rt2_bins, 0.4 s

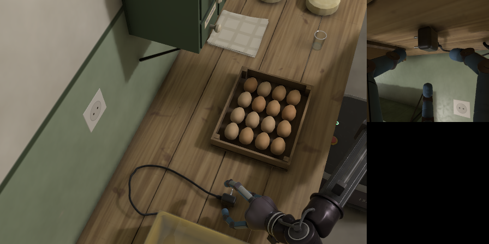R 483 716 68, 75 -38 -54, 64 63 44, 74, tips 0 -45 146, 39 23 147, -39 23 147. Camera 406 1142 1139, 24 -47 -85, -92 -38 -4

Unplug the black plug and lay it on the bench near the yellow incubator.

0 84 121 157 111 99 158 120 128 128 128 128 128 128 128 128 128
